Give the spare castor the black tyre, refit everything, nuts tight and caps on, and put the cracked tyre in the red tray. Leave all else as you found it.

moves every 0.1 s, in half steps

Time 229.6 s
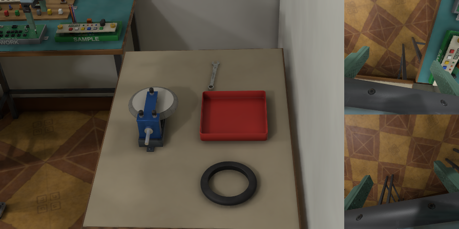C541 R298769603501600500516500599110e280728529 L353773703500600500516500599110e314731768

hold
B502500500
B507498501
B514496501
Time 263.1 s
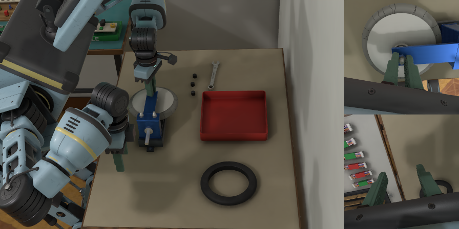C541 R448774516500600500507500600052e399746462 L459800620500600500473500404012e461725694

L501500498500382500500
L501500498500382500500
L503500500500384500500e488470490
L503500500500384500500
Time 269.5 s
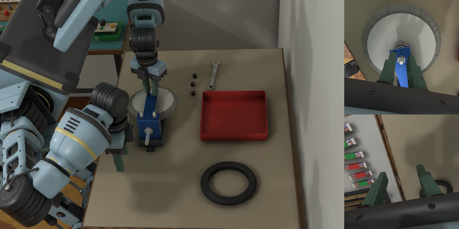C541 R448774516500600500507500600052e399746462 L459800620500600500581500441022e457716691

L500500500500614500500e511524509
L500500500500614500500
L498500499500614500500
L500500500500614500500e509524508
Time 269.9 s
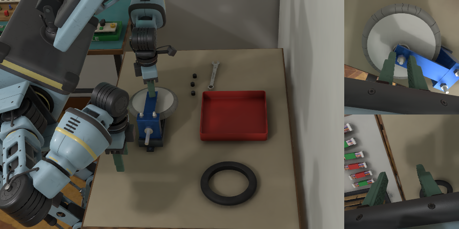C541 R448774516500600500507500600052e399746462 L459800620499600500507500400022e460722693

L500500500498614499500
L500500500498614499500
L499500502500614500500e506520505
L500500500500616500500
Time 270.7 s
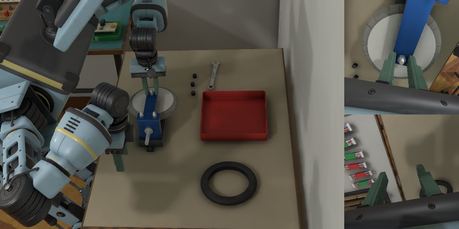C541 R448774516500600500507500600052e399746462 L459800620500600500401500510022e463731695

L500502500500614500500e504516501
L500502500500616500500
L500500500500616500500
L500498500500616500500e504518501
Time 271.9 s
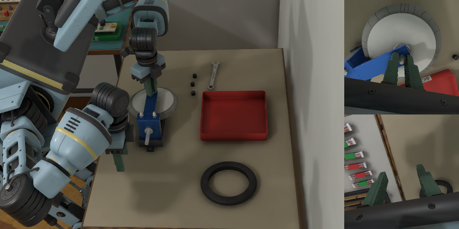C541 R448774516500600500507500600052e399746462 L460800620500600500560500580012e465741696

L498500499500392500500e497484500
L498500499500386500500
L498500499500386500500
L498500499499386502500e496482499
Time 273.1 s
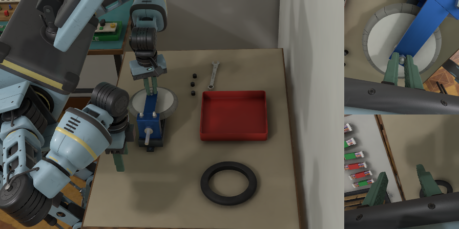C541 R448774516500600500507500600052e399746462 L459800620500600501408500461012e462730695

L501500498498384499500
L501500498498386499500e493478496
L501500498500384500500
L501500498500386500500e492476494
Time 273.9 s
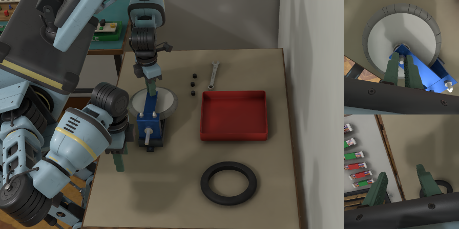C541 R448774516500600500507500600052e399746462 L459800620500600500554500416012e459720692

L503500500500384500500
L502500501500392500500e486470488
L502500501500434500500
L502500501501478498500
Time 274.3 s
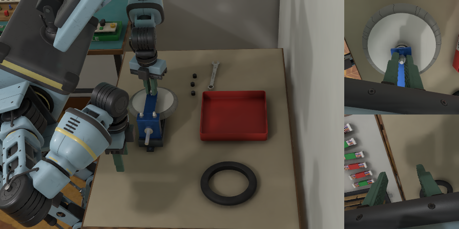C541 R448774516500600500507500600052e399746462 L459800620500600500593500463012e456714690

hold
L502500501500500500500
L502500501500508500510
L502500501500546500500
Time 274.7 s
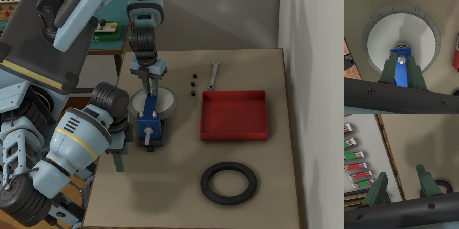C541 R448774516500600500507500600052e399746462 L459800620500600500590500457022e456714690

L500500500500588500500
L500500500500606500500
L500500500500610500500e509522508
L500500500501610498500
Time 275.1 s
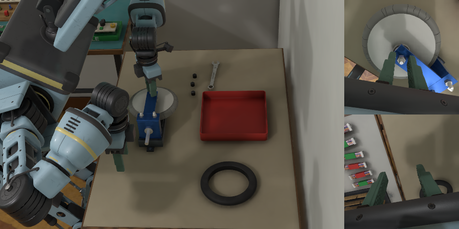C541 R448774516500600500507500600052e399746462 L460800620500600500532500405022e459720692

L498500499500610500500
L500500500500610500500
L502500501500610500500e506520505
L500500500500612500500
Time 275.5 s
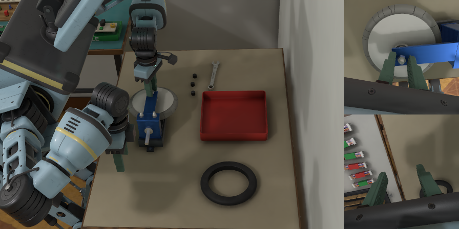C541 R448774516500600500507500600052e399746462 L460800620500600501451500413022e461725694

L498500499500610500500
L498502499500610500500e506518505
L500500500500610500500
L500500500500608500500e505516504
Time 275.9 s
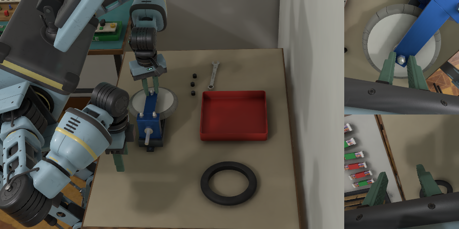C541 R448774516500600500507500600052e399746462 L459800620500600500402500478022e462730695

L500500500500610500500
L500500500500610500500e505516504
L500500500500610500500
L500500500500610500500
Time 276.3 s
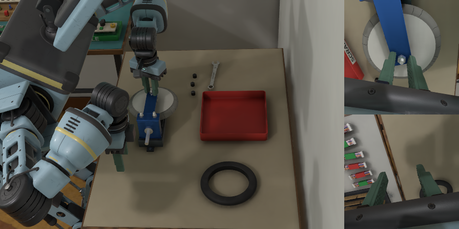C541 R448774516500600500507500600052e399746462 L459800620500600500418500558022e463734695

L500500500500608500500e503516503
L500500500500610500500
L500500500500596500478e502508501
L500500500500518500500
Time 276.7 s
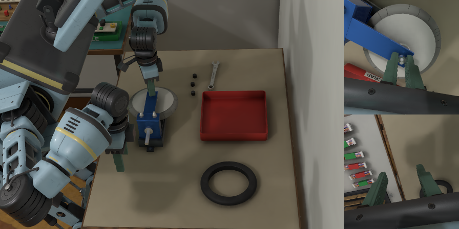C541 R448774516500600500507500600052e399746462 L459800620500600500475500597012e464737696

L501500498500434500500
L501500498500396500500
L501498498500390500500e496480499
L501498498500390500500
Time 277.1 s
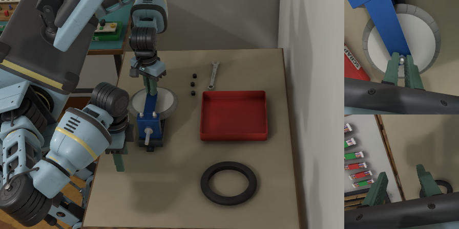C541 R448774516500600500507500600052e399746462 L459800620500600500415500553012e463734696

L501498498500390500500e496482499
L500498500500390500500
L500498500500390500500e494478498
L500498500500390500500
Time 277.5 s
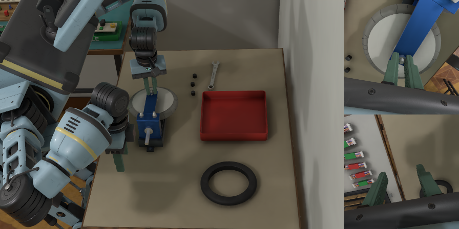C541 R448774516500600500507500600052e399746462 L459800620500600500404500472012e462730695

L500498500500390500500e493476496
L500498500500390500500
L500496500500390500500
L500496500500390500500e491474495
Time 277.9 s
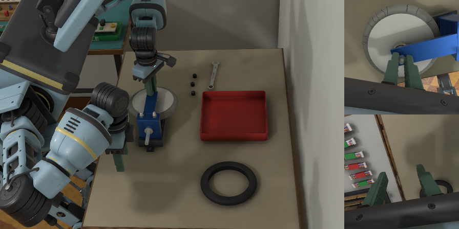C541 R448774516500600500507500600052e399746462 L459800620500600500456500410012e461726694

L500496500500390500500
L500496500500390500500
L500496500500388500500e490474494
L500496500500390500500
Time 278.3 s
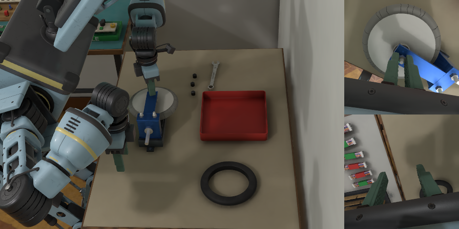C541 R448774516500600500507500600052e399746462 L459800620500600500538500407012e459721693

L500496500500390500500
L500494500500390500500e486468488
L501494498500398500500
L501494498500436500500
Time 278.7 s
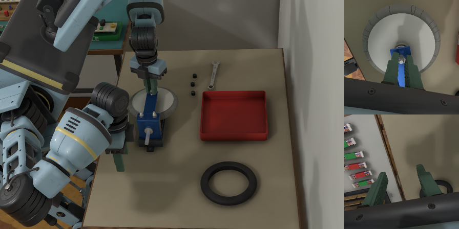C541 R448774516500600500507500600052e399746462 L459799620500600500591500459012e457715691

L500498500500476500500
L500500500
hold
L500496500500502500500
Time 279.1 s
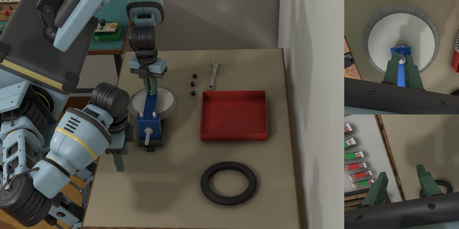C541 R448774516500600500507500600052e399746462 L459799620500600500593500463012e456714690

L500482500500510500500
L503466505500524500500
L516460527500552500500e497526550
L530462554500578500500e496550575
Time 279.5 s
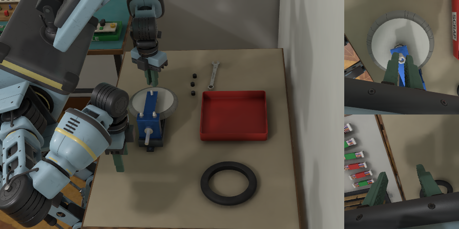C541 R448774515500600500507500600052e399746462 L462792624500600500578500438012e455715696

L541480575500590500500e496576588
L546494581500590500500e496598588
L548500586501590498500e491608582
L548504586501588498500e481598571
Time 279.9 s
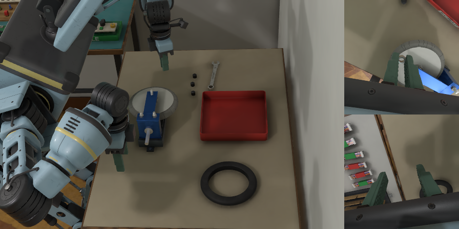C541 R448774516500600500507500600052e399746462 L472790642500600500522500402012e454735715

L544522577501586498500e477572551
L541540569501588498500e474550543
L530562552501588498500e476540532
L521584537500590500500e483540523
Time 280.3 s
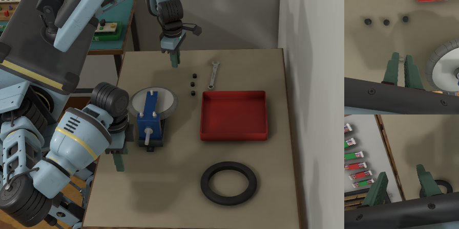C541 R448774516500600500507500600052e399746462 L480801656500600500457500409012e448748725

L512598523500592500500
L507600514498592499500
L503594505498582499500
L502582501500566497500
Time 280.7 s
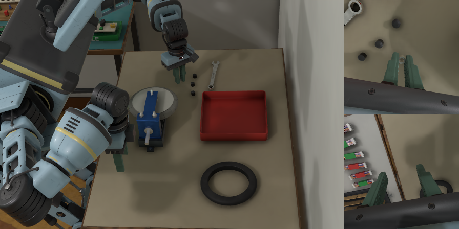C541 R448774516500600500507500600052e399746462 L481822658500600500412500453012e447758727

L500560500501542498500
L500536500500516500500
L500516500
L500504500
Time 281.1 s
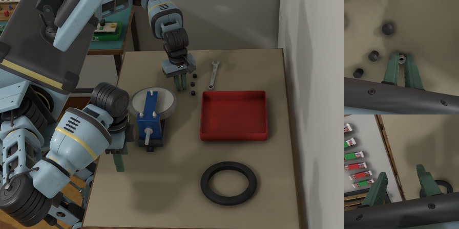C541 R448774516500600500507500600052e399746462 L481829659500600500406500465012e447762726

hold
hold
L498500499500500500512
hold
L500500500
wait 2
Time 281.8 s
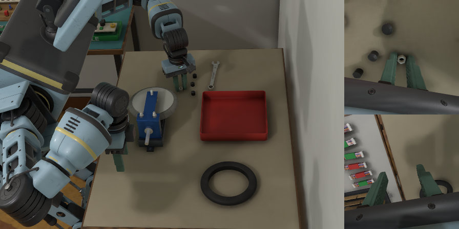C541 R448774516500600500507500600052e399746462 L481829658500600500406500465023e447762726

hold
L500486500500510500500
L500450500500532500500e500470503
L500416497500558500500
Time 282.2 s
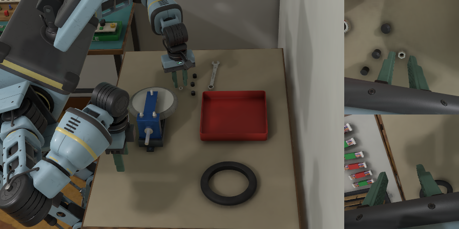C541 R448774516500600500507500600052e399746462 L481822658500600500402500481024e447760727

L498400493500578500500
L498396487500588500500
L494400479500590500500
L490408462502592501500e522456474
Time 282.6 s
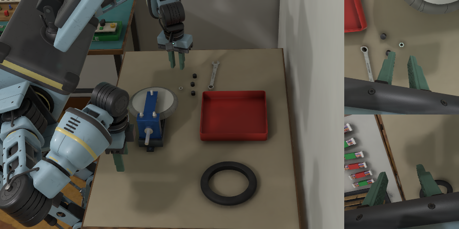C541 R448774516500600500507500600052e399746462 L480799655500600500411500546024e448751725

L484426442503592500500e534462458
L480448422500592500500e544474440
L474476407500592500500e548486431
L474496401500592500500e550494419
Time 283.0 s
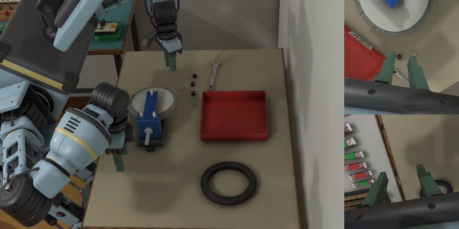C541 R448774516500600500507500600052e399746462 L475790637500600500462500593024e457744713

L474502399500592500500e547496414
L474500399500590500500
L472500397500590500500
L472502400500590500500
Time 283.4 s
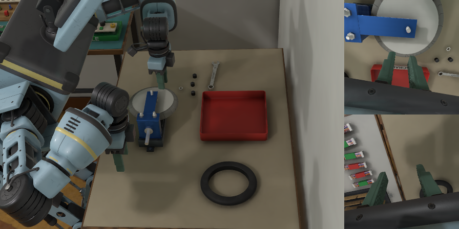C541 R448774516500600500507500600052e399746462 L469790614500600501531499595024e466744693

L474502399500592500500
L475504403500592500500e517504406
L476514414500592500500e509504416
L482516438497576500500
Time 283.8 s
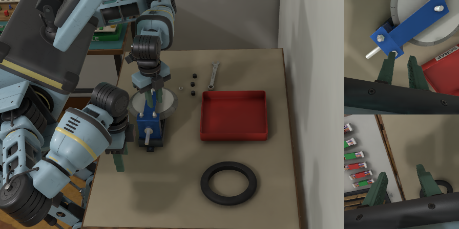C541 R448774516500600500507500600052e399745462 L464792594500600501584499554024e470745671

L492510469497540500500
L498504493
hold
L500500500500500500500
hold
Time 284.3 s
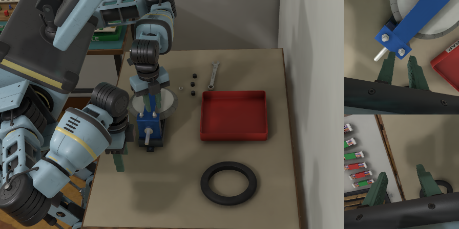C541 R448774516500600500507500600052e399745462 L463793592500600500590500544024e471746668

hold
L500524503
L500544503
L500540500
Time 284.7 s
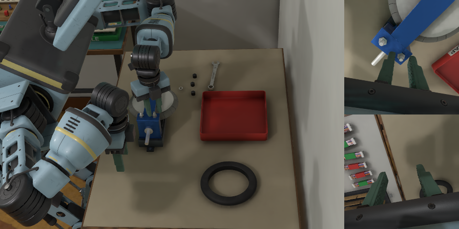C541 R448774516500600500507500600052e399745462 L463799592500600500590500544024e471749668

L501524498
L500512500
hold
hold
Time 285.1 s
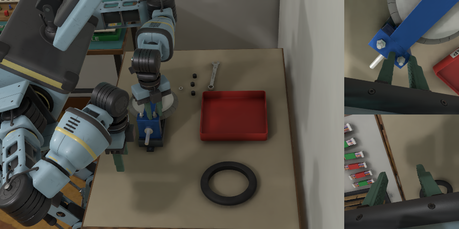C541 R448774516500600500507500600052e399745462 L463801592500600500590500544024e471751668

L500500500500500500476
hold
hold
hold
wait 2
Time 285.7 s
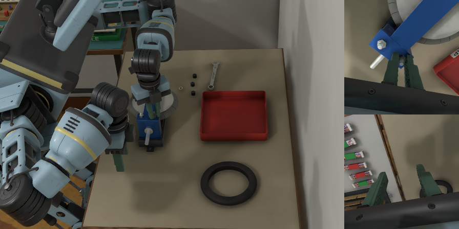C541 R448774516500600500507500600052e399745462 L463801592500600500590500544012e471751668

L502500501500482500500
L502500501500462500500
L502500501500456500500
L502500501500458500500
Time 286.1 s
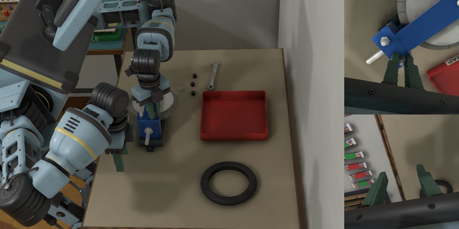C541 R448774516500600500507500600052e399745462 L463801592500600500578500563012e471751668

L502500501500474500500
hold
hold
L502500501500454500500
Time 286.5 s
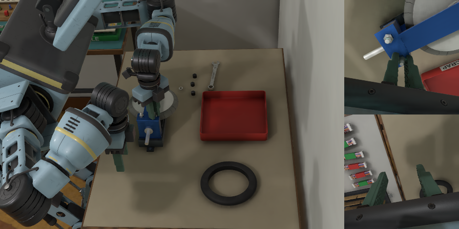C541 R448774516500600500507500600052e399745462 L463801592500600500570500571012e471751668

L502500501500408500500e500490500
L502500501500392500500
L502500501500388500500
L502500501500390500500
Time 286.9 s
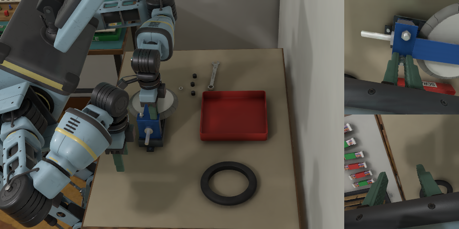C541 R448774516500600500507500600052e399746462 L463801592500600500503500600012e471749668

L502500501500390500500e499488502
L502500501500390500500
L502500501500392500500
L502500501500390500500
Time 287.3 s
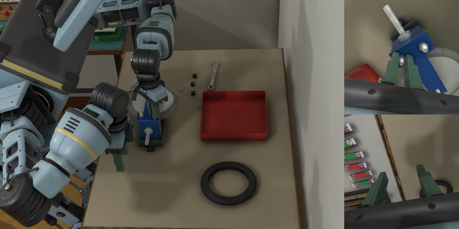C541 R448774516500600500507500600052e399746462 L463801592500600500429500570012e471748668

L502500501500388500500e499486502
L502500501500390500500
L502500501500390500500
L502500501500390500500
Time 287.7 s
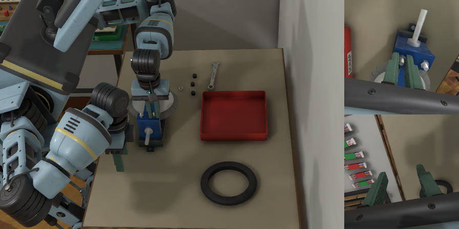C541 R448774516500600500507500600052e399746462 L463801592500600500400500494012e470745668

L502500501500390500500
L502500501500390500500e499486504
L502500501500390500500
L502500501500390500500
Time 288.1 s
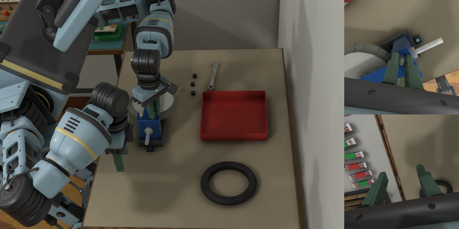C541 R448774516500600500507500600052e399746462 L463801592500600501437500422012e470743668

L502500501500390500500e497484503
L502500501500392500500
L502500501500390500500
L502500501500390500500
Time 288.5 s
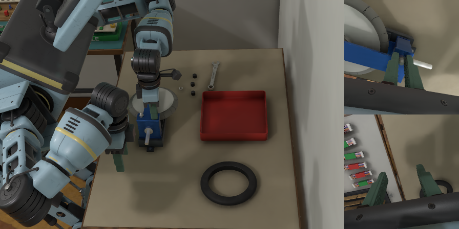C541 R448774516500600500507500600052e399746462 L463801592500600500515500401012e470740668

L502500501500392500500e496480502
L502500501500392500500
L502500501500398500500
L502500501500436500500
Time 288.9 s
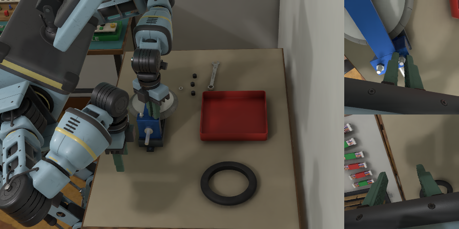C541 R448774516500600500507500600052e399746462 L463801592500600500582500442012e469736668

hold
hold
hold
L502500501500548500510
